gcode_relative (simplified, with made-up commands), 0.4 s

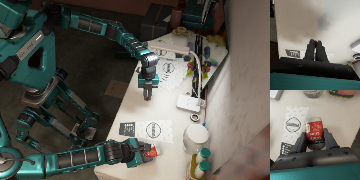R 629 -179 810, 47 44 -76, 55 -82 -13, 50. L 562 98 807, 7 -25 -97, 97 26 0, 11. Camera 668 -468 1588, -18 59 -78, 96 29 0

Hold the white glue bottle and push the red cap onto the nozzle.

T1 G91 G1 X-25.5 Y5.0 Z8.8 A10.5 B17.7 C-19.4 S40.3
T2 G91 G1 X-69.9 Y-23.7 Z30.4 A0.0 B0.0 C0.0 S0.5
